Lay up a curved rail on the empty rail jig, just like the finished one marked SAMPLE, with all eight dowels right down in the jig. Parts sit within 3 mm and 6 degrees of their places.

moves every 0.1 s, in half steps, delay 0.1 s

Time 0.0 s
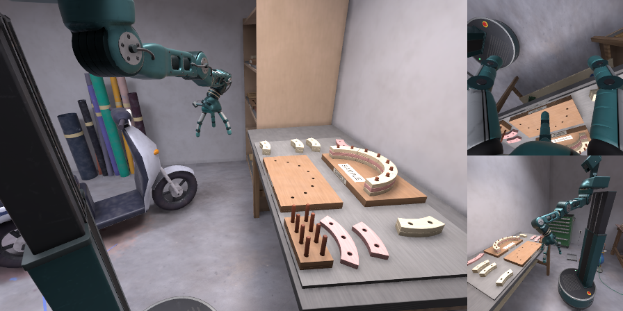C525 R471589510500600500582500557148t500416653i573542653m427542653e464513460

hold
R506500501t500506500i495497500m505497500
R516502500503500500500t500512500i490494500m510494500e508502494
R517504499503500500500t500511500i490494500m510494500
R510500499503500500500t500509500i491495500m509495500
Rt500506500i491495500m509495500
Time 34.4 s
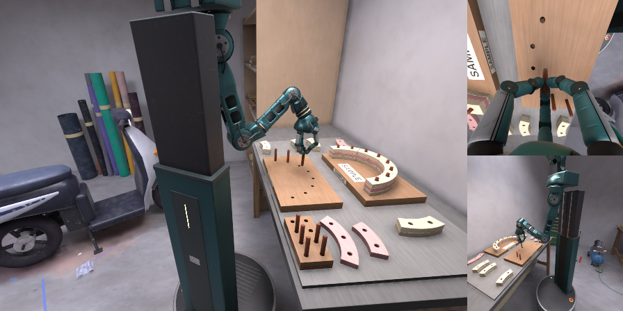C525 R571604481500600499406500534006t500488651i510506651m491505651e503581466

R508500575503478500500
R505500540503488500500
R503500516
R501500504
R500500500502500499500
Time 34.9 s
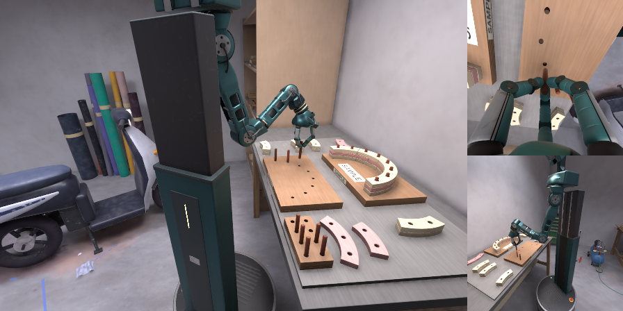C525 R572604493499600500403499523006t500488651i510506651m491505651e506580470

hold
R500500500
hold
Ri476485482
hold
R500502500
R502512499
R502524496
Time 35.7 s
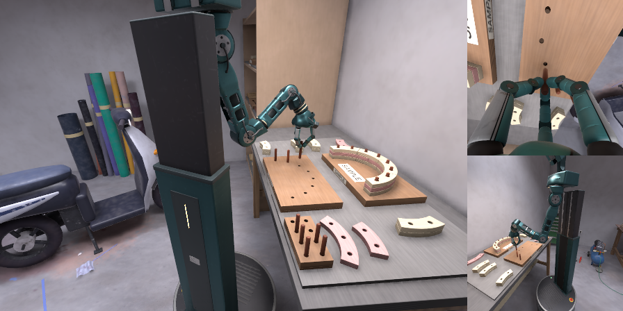C525 R573605493500600500403500523006t500488651i510506651m491505651e505580469

R502532496
R502534499
R500528500
R498524501
R500518500
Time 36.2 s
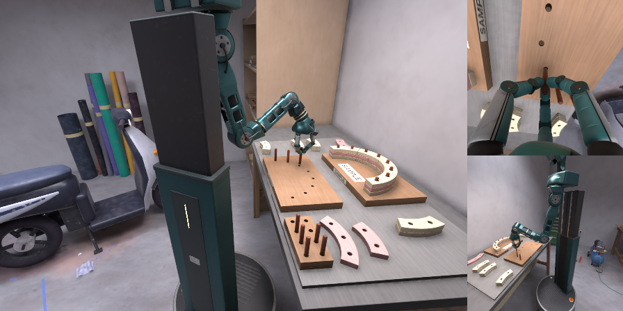C525 R573613492500600500403500523006t500488651i510506651m491505651e502581467

R500514500
R500508500
hold
Rt500521487i476485482m523486483
Ri476485482
Ri476485482
R500506500i476485482
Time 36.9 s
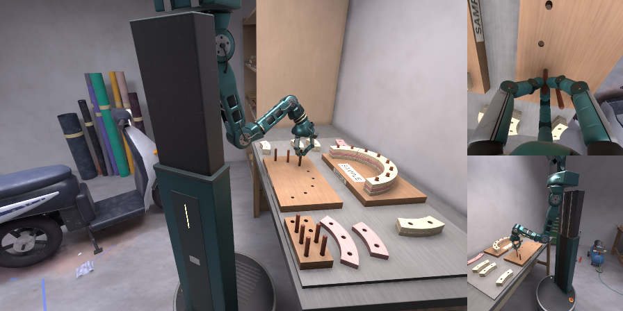C525 R573615492500600500403500523006t500489651i510506651m491505651e502582467

R500512500i476485482
R500516500i476484482
R500516500i476484482
R500514500i476484482
R500510500t500516491i481488487m518489488
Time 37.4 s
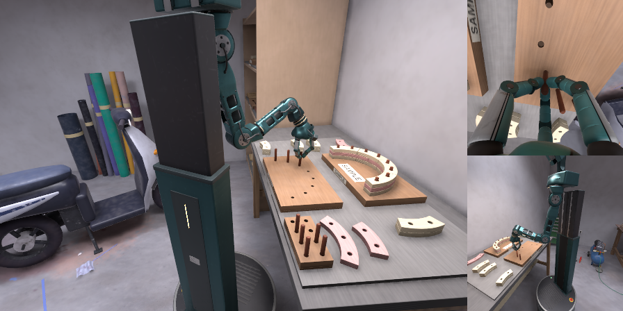C525 R573618492500600500403500523006t500489651i510506651m491505651e501582467

Rt500506497i493496496m506496496
Rt500499500i501500500m499500500
Rt500499500
Rt500498500i501501500m499501500
Rt500498500i501501500m498501500
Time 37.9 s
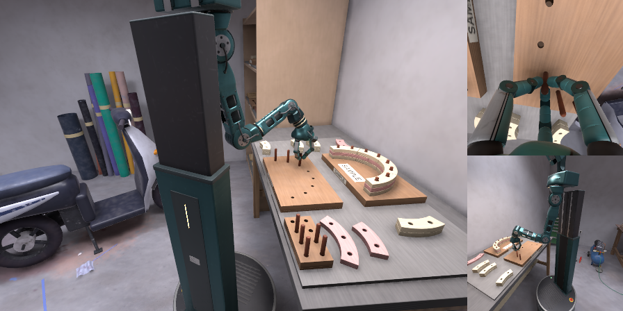C525 R573620492500600500403500523011t500486652i512507652m489506652e500582466

Rt500496500i503502500m497502500
hold
Rt500498500m497502500
Rt500499500i502501500m497502500
Rt500499501i502501501m497502501
Rt500498501i502501501
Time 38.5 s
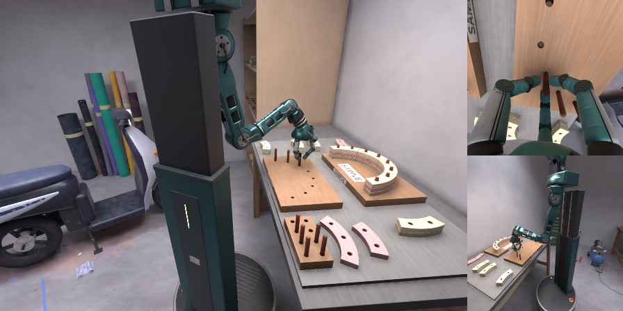C525 R573620492500600500403500523018t500482652i515509652m485508651e500582466

R500496500
R500482500t500499500
R500466500
R501450494500502500500
R497444481500506500500
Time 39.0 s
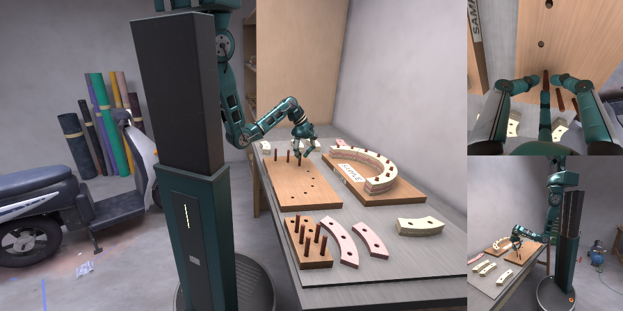C525 R573615492500600500403500523022t500480653i516509653m483510652e502581467

R491460452500514500500
R485482419498524501500
R478496383498538501500
R470500358500546500500
R464500345500550500500
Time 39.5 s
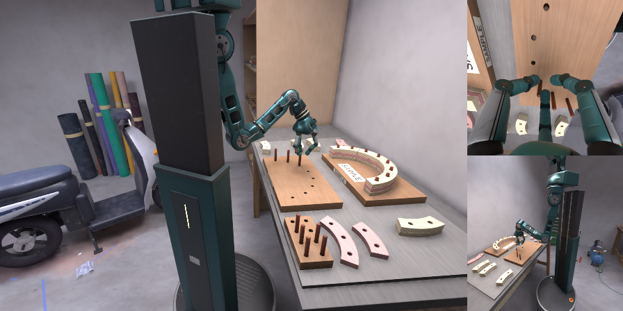C525 R569607471500600500411500545022t500480653i516509653m483510652e497583461

R460500340498552501500
R459500342498552501500
R457502346497552500500
R456500347496552501500
R454500348497552503500
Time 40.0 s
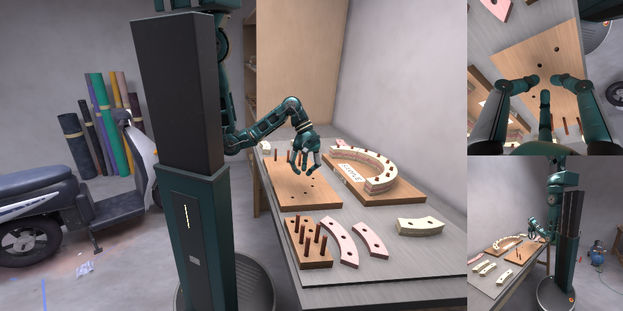C525 R558608429500600501442499581022t500480653i516509653m483510652e493583455

R452500352498552501500
R453500357497552500500
R457500374496546501500
R464500397496538501500
R475500432496524501500
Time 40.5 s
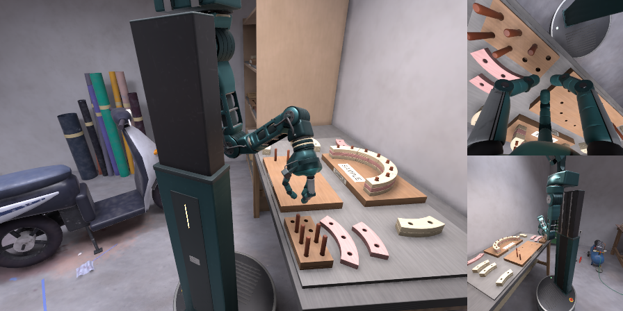C525 R546608393500600501483499599022t500480653i516509653m483510652e499582445

R486500462498514501500
R496500485498506501500
R499500496
hold
hold
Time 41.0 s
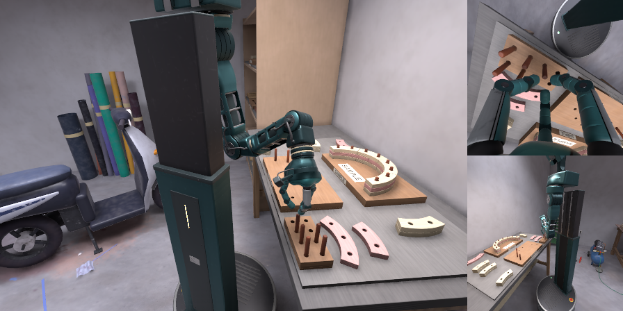C525 R543608385500600500493500600022t500480653i516509653m483510652e500581443

hold
R500510500
R500524500
R500534500
R500540500
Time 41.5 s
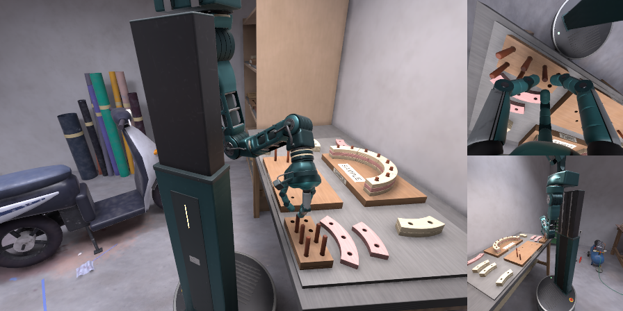C525 R543612385500600500492500600022t500480653i516509653m483510652e498582444

R500536500
R500530500t500503500i497499500m502499500
R500520500t500505500i496497500m504498500
R500512500t500505500
Rt500505500i495497500m504497500
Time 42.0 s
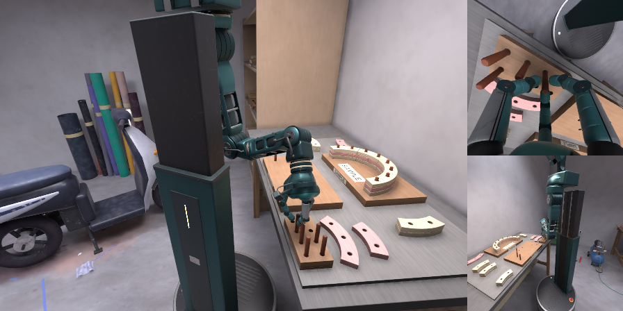C525 R543619385500600500492500600016t500484653i514508653m485508653e497582446

Rt500505500m504497500
Rt500507496i491495495m509495495
Rt500514492i482489488m518490488
Rt500517490i478488484m521488485
Rt500515491i480489486
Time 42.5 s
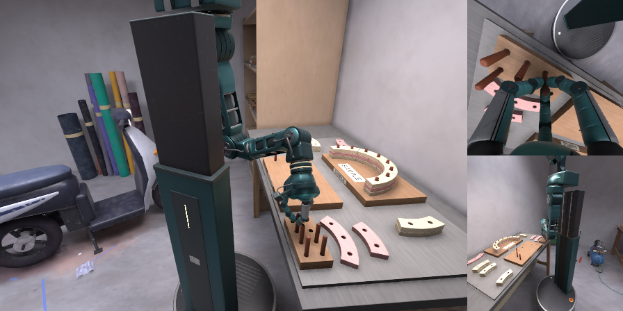C525 R543619385500600500492500600006t500489651i510505652m490506651e496582446

R500498500t500517490i478487484m522488485
R500484500
R501464502t500518490m523487484
R503442510500496500500i477487484
R511430522500490500500
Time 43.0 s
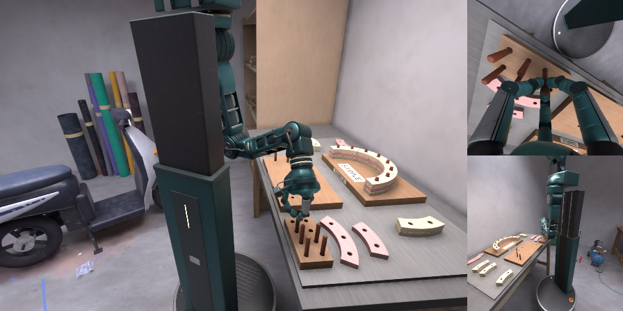C525 R544612386500600500491500600006t500489651i509505651m490506651e498582445

R526446553500480500500
R541472586501470502500
R552490615501460502500t500517490i478487484m522487484
R559498633503452500500
R561500645502448499500i479488485m522487485
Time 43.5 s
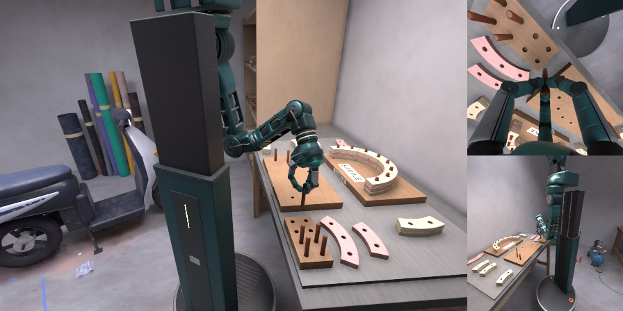C525 R555604410500600499462500592006t500489651i509505651m490506651e498582451

R562502649502448499500
R562502652503448500500
R559502654503448500500
R557502656503450500500
R554502655503450500500
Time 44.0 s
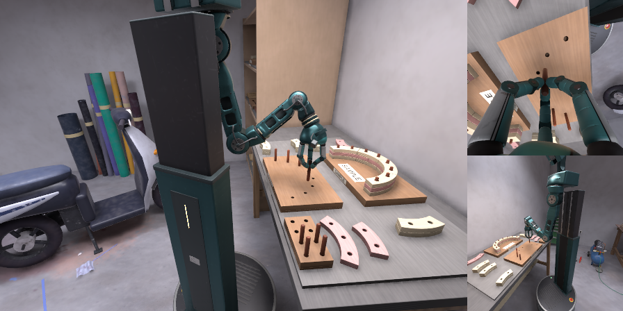C525 R571604451499600499423500564006t500489651i509505651m490506651e502582459

R547500641503456500500
R538500617503462497500
R525500580503474497500
R514500545503486500500
R505500519503494500500
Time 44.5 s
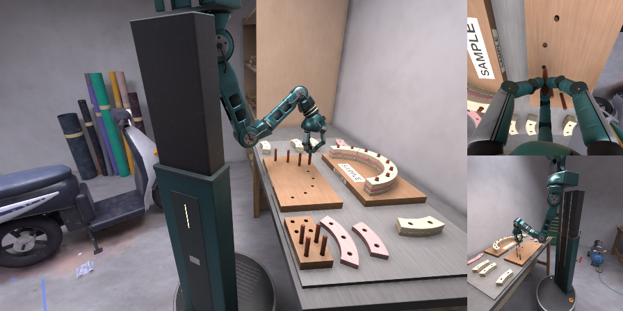C525 R579604478500600499408500539006t500489651i509505651m490506651e509580466

hold
hold
hold
hold
R502514499
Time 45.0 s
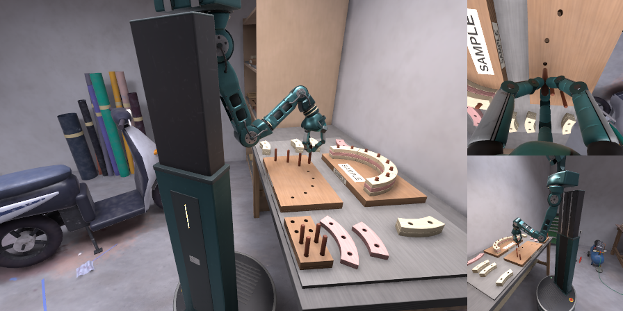C525 R579604478500600500408500538006t500489651i509505651m490506651e509580466

R502526499
R499532498
R499532498
R500530500
R500524500
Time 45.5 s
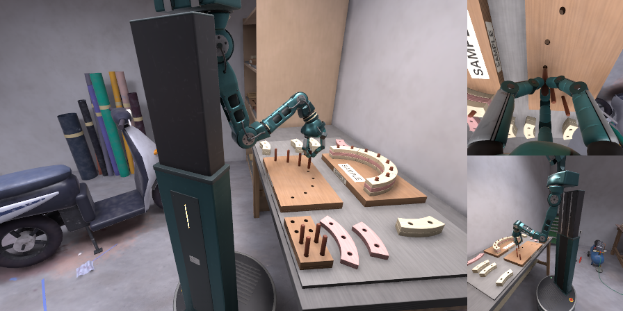C525 R579612478500600500408500538006t500489651i509505651m490506651e506581465

R500518500
R500514500
R500508500
hold
hold
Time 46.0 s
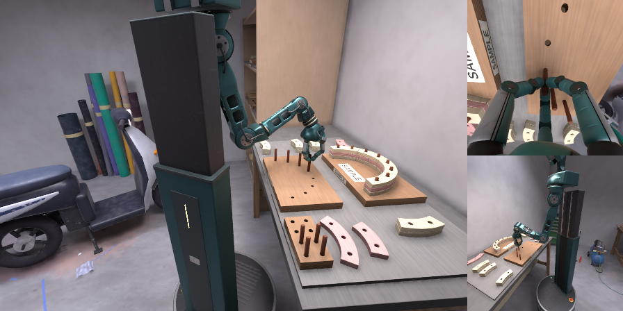C525 R579615478500600500408500538006t500489651i509505651m490506651e505581465

R500506500
R500514500
R500518500
R498516501
R500512500
R500508500t500513493i484491490m517490489
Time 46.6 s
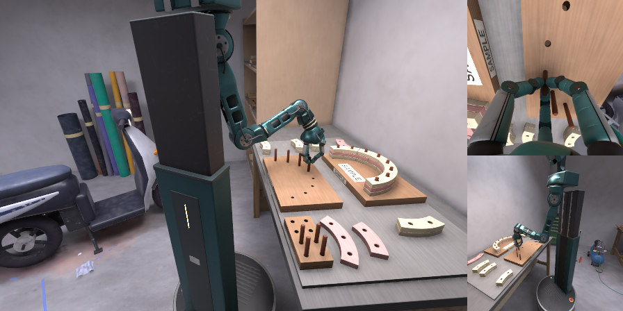C525 R579618478500600500408500538006t500489651i509505651m490506651e504581464

R500504500t500504498i494497497m506496497
Rt500499500i501500500m499500500
Rt500499500
Rt500498500i501501500m499501500
Rt500498500i502501500m498501500
Rt500495500i505503500m496502500
Rt500495500i505503500m495503500
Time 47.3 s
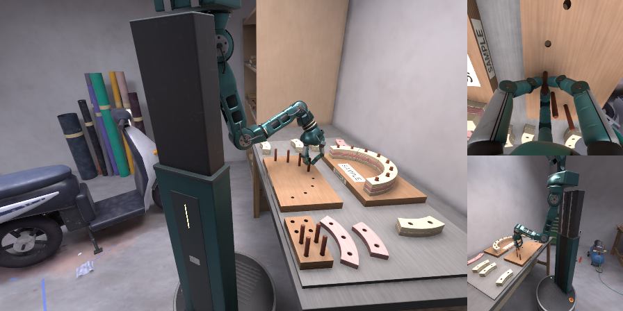C525 R579620478500600500408500538012t500486652i512507652m487507652e504581464

Rm497502500
hold
hold
R500498500
R500496500
R500484500t500499501
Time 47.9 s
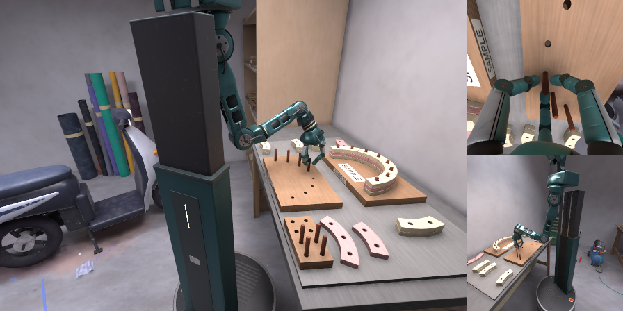C525 R579619478500600500408500538022t500481652i517510652m483510652e504581464

R500468500
R499452496500502500500
R497444484500504500500
R493460457500512500500
R488482427500520500500
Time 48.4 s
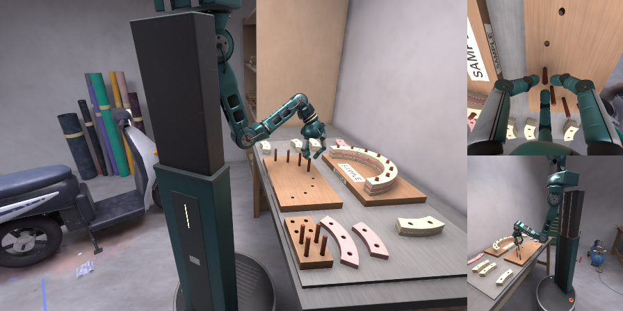C525 R579609476501600500409500541022t500480653i517510652m483510652e506581464

R481496390498530501500
R475498364498538501500
R469500351500544500500
R467500345500546500500
R466500346498546501500
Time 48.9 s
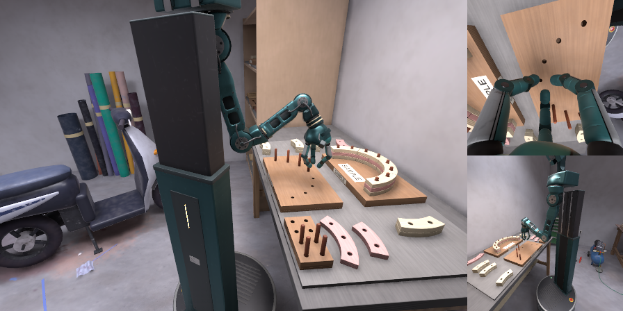C525 R573608442500600501427499568022t500480653i517510652m483510652e502582456

R466500346497546500500
R464500348497544500500
R462500349497544503500
R462500355497546503500
R461500360497544500500
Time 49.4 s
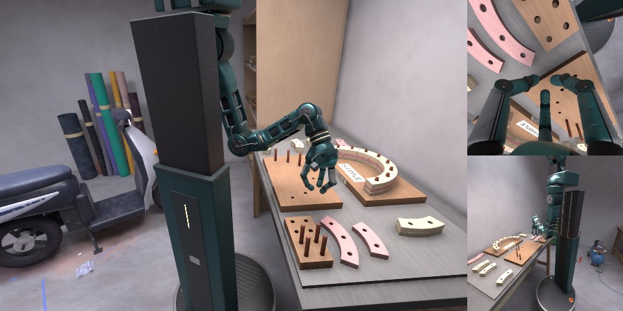C525 R563608402500600501461499592022t500480653i517510652m483510652e506580444

R466500378497538500500
R472500401497532500500
R482500434497522500500
R490498464497512500500
R497498484
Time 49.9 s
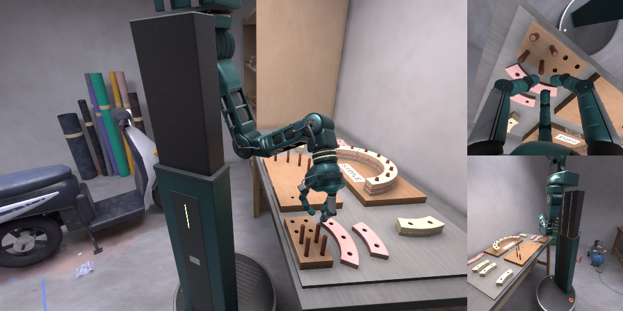C525 R555608376500600501489499599022t500480653i517510652m483510652e509577434

R499500496498502501500
hold
hold
hold
R498512501
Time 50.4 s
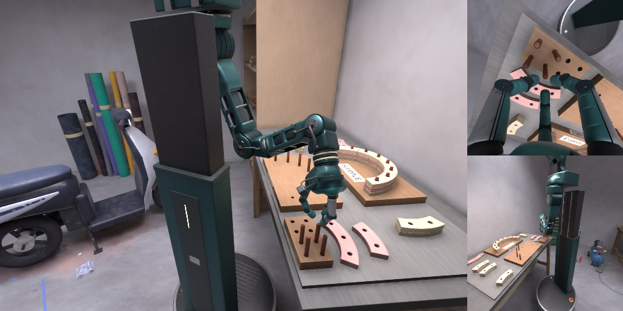C525 R555608374500600500491500600022t500480653i517510652m483510652e509576433

R498524501
R498534501
R498540501
R499538498
R499530498t500504500i498499501m501499501
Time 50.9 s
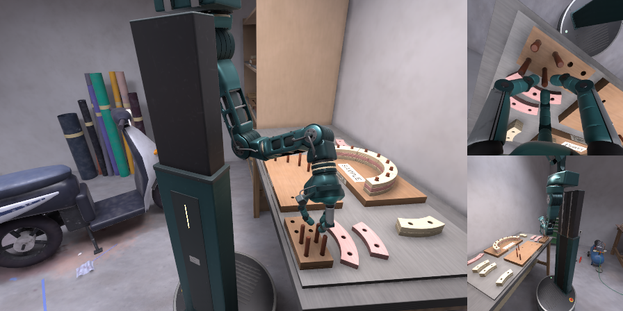C525 R555615375500600500490500600022t500480653i517510652m483510652e508577435

R500520500t500506500i496498501m503498501
R501512502i496498500m504498500
Rt500506500i495497500m505497500
Rt500502499i497499499
Rt500507496i491495495m509495495
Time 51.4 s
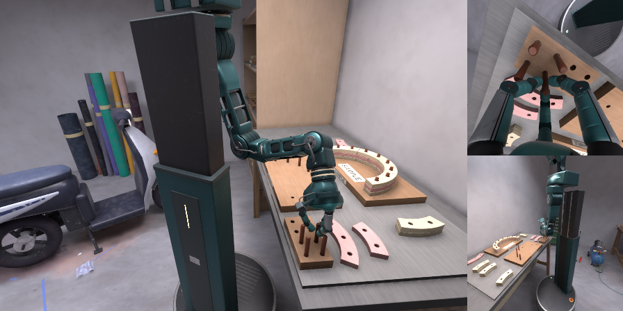C525 R555619374500600500491500600011t500487653i512507653m488507653e507578436

Rt500513492i483490489m517490489
Rt500516492i480488487m520489487
Rt500518490i477486484m522487484
R499498498t500520488i475485481m525486481
R500486500t500519489i475486482m524486482
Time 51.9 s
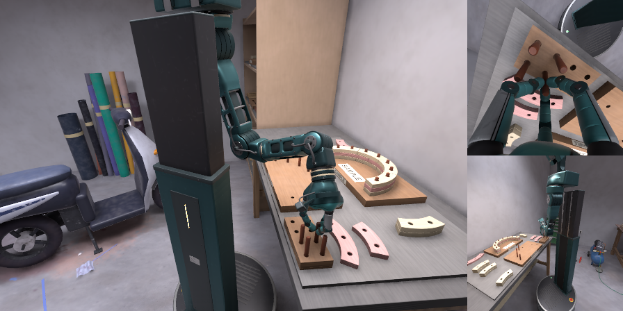C525 R555619374500600500491500600006t500490651i510506651m490506651e507578436

R501468502i476486483m524486483
R502444509500498500500t500518489i477486483m523487483
R507432520500494500500
R516446547500484500500t500517490i477487484m522487484
R527468576501474502500
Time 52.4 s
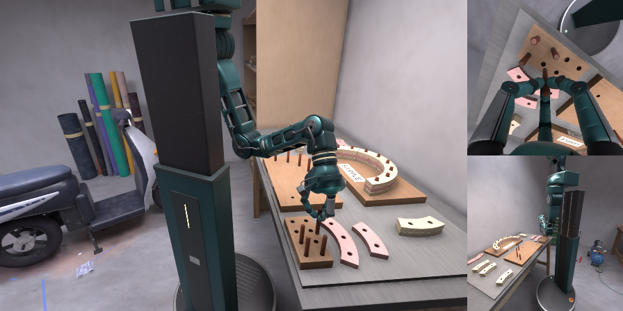C525 R557606379501600499485501599006t500490651i510506651m490506651e509577436

R534486607501466502500
R541496627500462500500
R544500640500458500500
R544502646503456500500
R542502647503456500500
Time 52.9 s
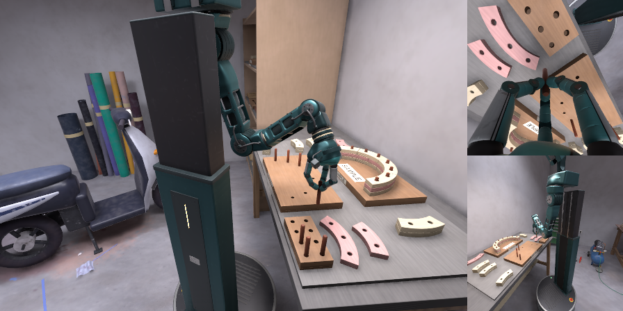C525 R567604413500600499451501587006t500490651i510506651m490506651e506581449

R543500649503456500500t500516491i478487485m522487485
R541500648503456500500
R539502647503458500500
R534502631502462499500
R526500609502468499500
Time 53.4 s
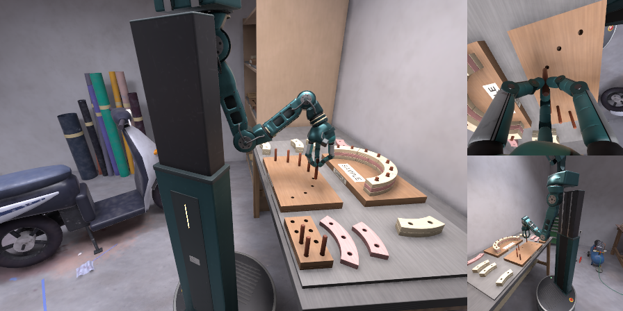C525 R578604452500600499421500561006t500490651i510506651m490506651e507581459

R517500574503480500500
R511500541503490500500
R504500515i479488485m521488485
R503500503502498499500
hold
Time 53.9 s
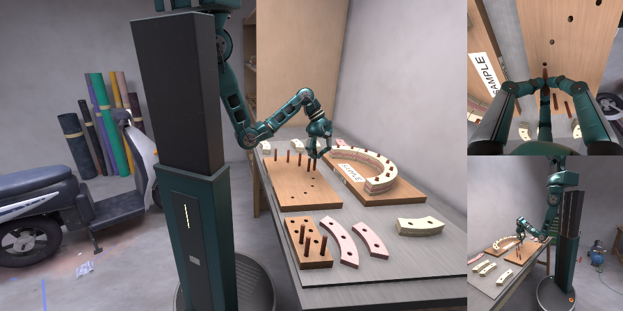C525 R580604463500600500415500553006t500490651i510506651m490506651e509580462

hold
hold
R502512499
R502526499
R499532498
R499532498
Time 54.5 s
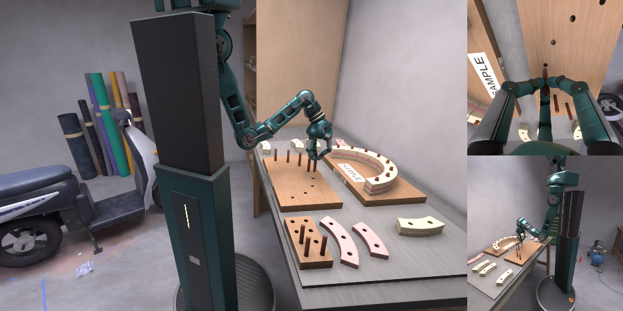C525 R580607463500600500415500553006t500490651i510506651m490506651e508580462

R500530500
R500524500
R500518500
R500514500
R500508500
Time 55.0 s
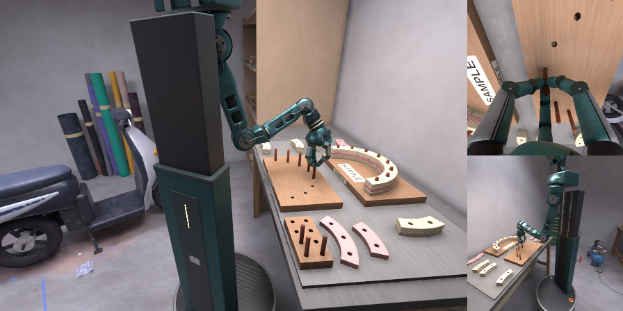C525 R580614462500600500415500553006t500490651i510506651m490506651e505581461

hold
R500500500
hold
R500502500
R500506500
R500512500
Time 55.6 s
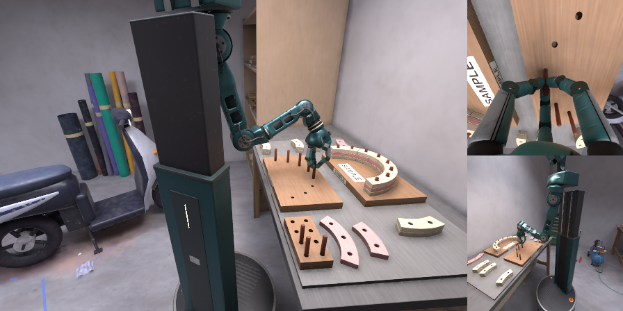C525 R580616462500600500415500553006t500490651i510506651m490506651e504581461

R500514500
R500516500
R500514500
R500510500t500512494i483490489m517491489
Rt500504498i494497497m506497497
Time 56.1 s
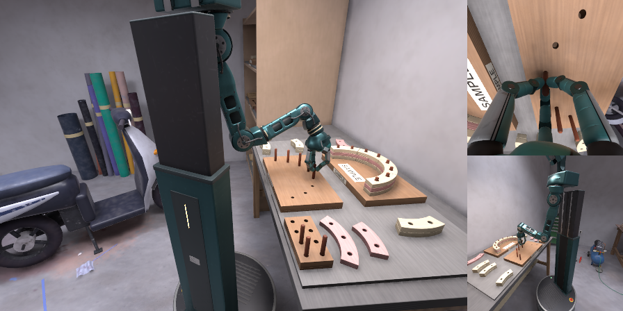C525 R580619462500600500415500553006t500490651i510506651m490506651e503582461

Rt500499500i501500500m499500500
hold
Rt500499500i501501500m499501500
Rt500498499i502501499m498501499
Rt500495500i504502500m496502500
Rt500494500i505503500m495503500
Rt500495501i504502501m497502501
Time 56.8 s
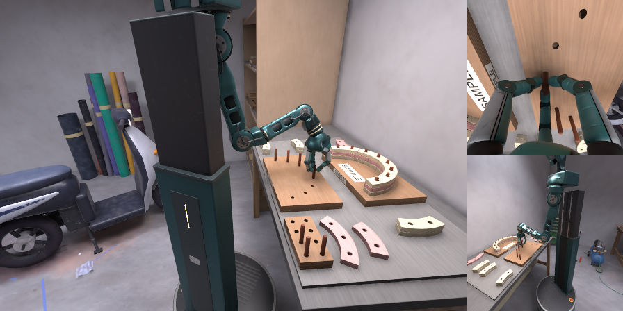C525 R580620462500600500415500553018t500483652i515509652m485509652e503582461

hold
hold
hold
R500496500
R500482500
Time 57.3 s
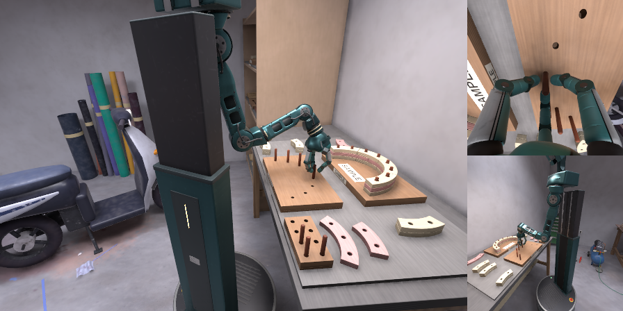C525 R580619462500600500415500553022t500481652i517510652m483510652e503582461

R500466500
R498450494500502500500
R494442484500506500500
R484458453500514500500
R473484418501524502500
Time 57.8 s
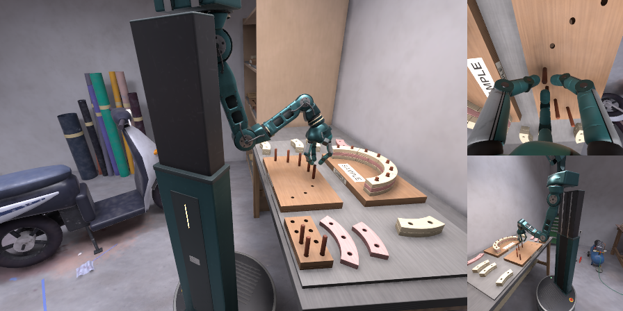C525 R579608458501600500418501557022t500481652i517510652m483510652e506581460

R458498384501536502500
R449498360498544501500
R442500350498546501500
R441500348498548501500
R440500350497548500500
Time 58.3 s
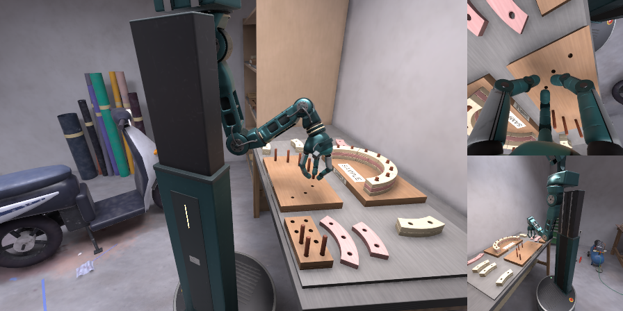C525 R567608426500600501442499582022t500481652i517510652m483510652e501582454

R437500349497550500500
R436500355498548501500
R437500359498548501500
R443500376497542503500
R451500398496536501500
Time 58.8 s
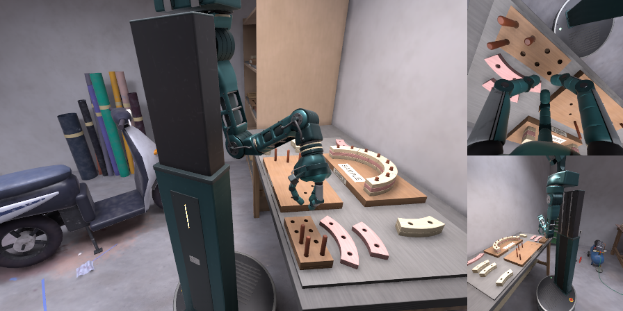C525 R548608384500600501487499599022t500481652i517510652m483510652e503580440

R468500433497524500500
R482500463498514501500
R494498484
hold
hold
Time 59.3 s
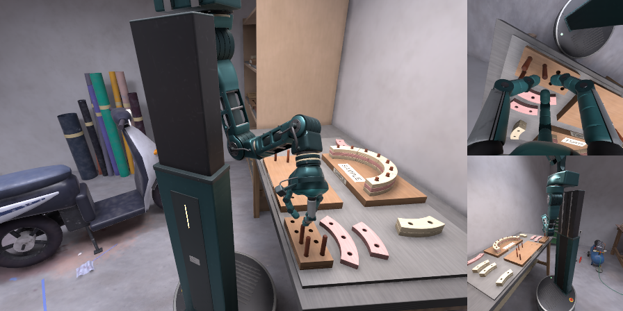C525 R544607374500600501499499600022t500481652i517510652m483510652e504579435

hold
hold
R501512502
R501526502
R501536502
R500540500
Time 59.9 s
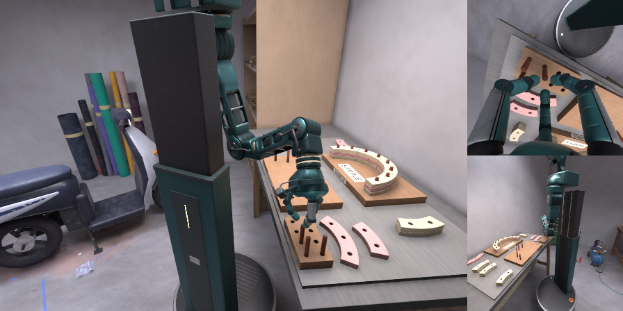C525 R544610374500600501499499600022t500481652i517510652m483510652e503579436

R500536500
R498530501t500502500i498499500m502499500
R500520500t500505500i496498500m504498500
R500512500m504498500
Rt500505500i496498500m504498500
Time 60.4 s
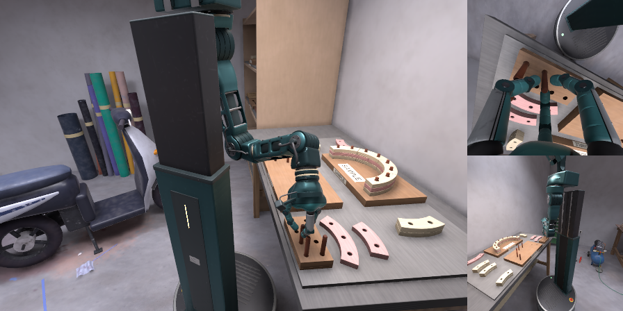C525 R544619374500600501499499600017t500484652i515509652m486508652e501580438

Rt500504500i496498500m504497500
Rt500501500i499499500m501499500
Rt500507497i490494495m510494495
Rt500514492i481489487m519489487
Rt500518489i477487483m523487483
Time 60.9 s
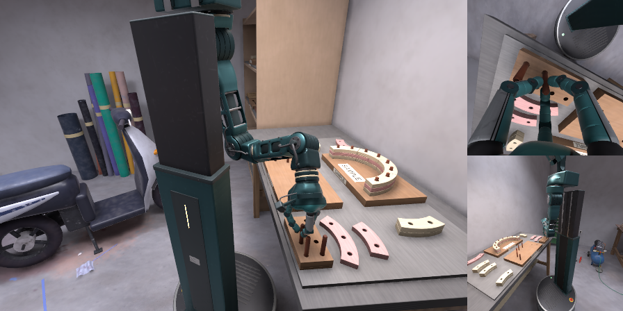C525 R544619374500600500499500600009t500488652i512507652m489506652e501580439

R500498500t500516491i480488486m520488486
R500484500m520488486
R501466502t500517490i478487484m522487484
R505442509499498498500
R511430522500492500500
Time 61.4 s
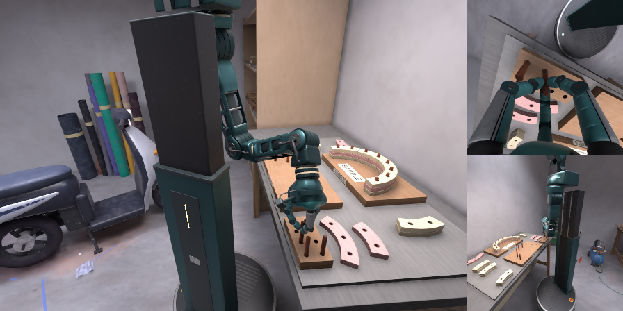C525 R544614374500600500499500600006t500489651i510506651m490506651e502580438

R524446550500482500500
R538472580500472500500
R551490611501462502500
R559498633501456502500
R562500643501452502500
